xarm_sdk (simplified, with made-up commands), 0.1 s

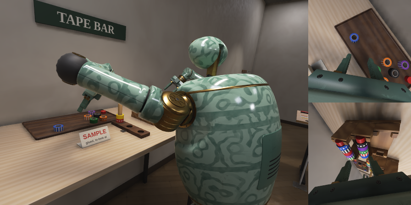R 664 -285 156, 30 67 -68, -83 -17 -53, 52. L 591 363 111, 28 41 -87, 81 -58 -1, 50. Base. Camera -224 604 345, 74 -63 -22, -63 -77 8
right.set_servo_cartesian([664.1, -285.5, 155.9, -142.4, 30.3, -57.2])
right.set_gripper_position(402)
left.set_servo_cartesian([591.4, 362.7, 110.7, -179.4, -30.0, 54.2])
left.set_gripper_position(388)
base.move(0.0, 0.0, 0.0)

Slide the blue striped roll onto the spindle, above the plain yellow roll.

right.set_servo_cartesian([664.1, -285.6, 155.8, -142.4, 30.3, -57.2])
left.set_servo_cartesian([602.3, 416.6, 92.0, -179.2, -30.4, 54.1])
